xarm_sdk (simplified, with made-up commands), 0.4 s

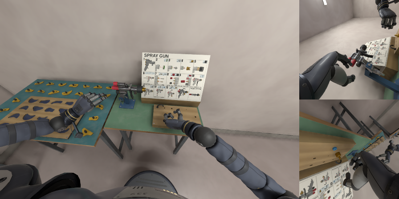R 469 -70 925, 98 18 -11, -21 77 -60, 14, tips 17 27 106, 17 67 108, 7 43 74, -10 40 66, -21 39 60. L 469 314 989, 89 -38 -26, 4 62 -78, 30, tips 15 -25 125, 24 -70 125, 6 -69 126, -10 -40 66, -21 -39 59. Base. Camera 129 10 1394, 67 8 -74, 12 -99 0
right.set_servo_cartesian([469.3, -70.1, 925.1, -100.7, 52.6, -87.9])
right.set_gripper_position(121)
right.move_thumb(16.8, 26.6, 106.4)
right.move_index(17.3, 67.0, 107.5)
right.move_middle(6.6, 43.4, 74.4)
right.move_ring(-9.8, 40.3, 65.7)
right.move_little(-21.4, 38.7, 59.7)
left.set_servo_cartesian([468.6, 314.4, 988.6, -108.1, 34.6, -123.9])
left.set_gripper_position(262)
left.move_thumb(15.2, -24.7, 124.5)
left.move_index(24.1, -69.5, 125.2)
left.move_middle(6.5, -69.1, 125.7)
left.move_ring(-9.7, -40.2, 65.9)
left.move_little(-21.1, -39.5, 59.0)
base.move(0.0, 0.0, 0.0)

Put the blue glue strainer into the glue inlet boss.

right.set_servo_cartesian([466.7, -88.2, 904.3, -143.1, 64.7, -131.5])
right.set_gripper_position(125)
right.move_thumb(16.8, 26.5, 106.4)
right.move_index(17.2, 66.9, 107.3)
right.move_middle(6.6, 43.5, 74.6)
right.move_ring(-9.8, 40.3, 65.3)
right.move_little(-20.9, 38.8, 59.1)
left.set_servo_cartesian([468.7, 314.6, 988.4, -108.2, 34.6, -123.9])
left.set_gripper_position(260)
left.move_thumb(15.3, -24.6, 124.5)
left.move_middle(6.5, -69.1, 125.6)
left.move_ring(-9.8, -40.1, 65.5)
left.move_little(-20.8, -39.5, 59.1)
